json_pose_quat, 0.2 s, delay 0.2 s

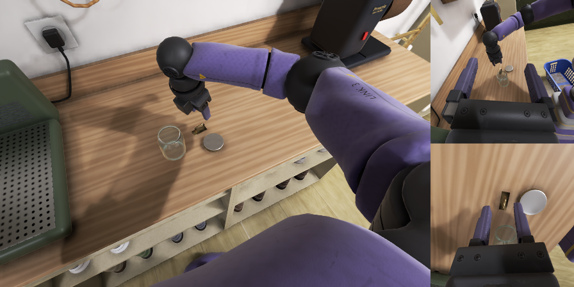R 426 -159 74, 11 -24 -97, -92 -38 -1, 32. L 316 140 334, 9 -99 -7, -94 -6 -34, 68. Camera 101 -32 460, 48 -25 -84, -46 -89 0
{"right": {"position": [0.426, -0.159, 0.074], "rotation": [0.070, 0.824, -0.551, 0.112], "gripper": 0.032}, "left": {"position": [0.316, 0.140, 0.334], "rotation": [0.366, 0.446, -0.580, 0.575], "gripper": 0.068}}

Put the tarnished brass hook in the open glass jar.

{"right": {"position": [0.421, -0.161, 0.070], "rotation": [0.073, 0.814, -0.566, 0.107]}, "left": {"position": [0.317, 0.140, 0.334]}}
